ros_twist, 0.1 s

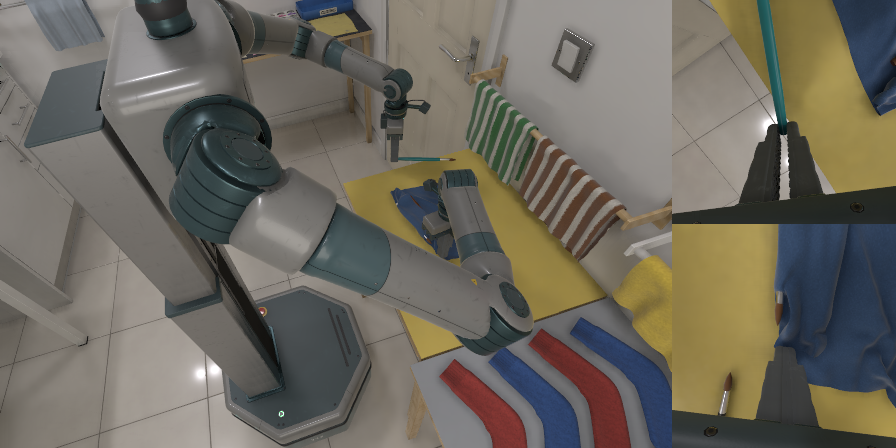R 510 -88 774, 0 0 -100, 100 9 0, 0. L 528 292 811, 0 0 -100, -42 -91 0, 9. Base. Camera 132 -585 1641, 12 63 -77, 95 -30 -9

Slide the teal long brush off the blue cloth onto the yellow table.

right_twist: {linear: {x: 0.000, y: 0.000, z: 0.000}, angular: {x: 0.00, y: 0.00, z: 0.00}}
right_gripper: {position: 0.000}
left_twist: {linear: {x: 0.021, y: -0.045, z: -0.025}, angular: {x: 0.00, y: 0.01, z: 0.54}}
left_gripper: {position: 0.006}
cmd_vel: {linear: {x: 0.000, y: 0.000}, angular: {z: 0.00}}
